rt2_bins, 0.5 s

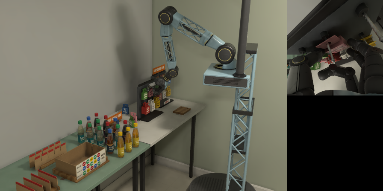R 662 -139 1023, 68 -5 -73, -55 -69 -47, 59, tips 0 -38 176, 30 42 179, 0 45 178, -30 -26 119. Base. Camera -190 2467 1901, 32 -90 -31, -94 -33 0

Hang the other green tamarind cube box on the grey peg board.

0 118 131 133 128 128 128 156 128 128 128 128 128 128 128 128 128 128 128 128 128 128 128
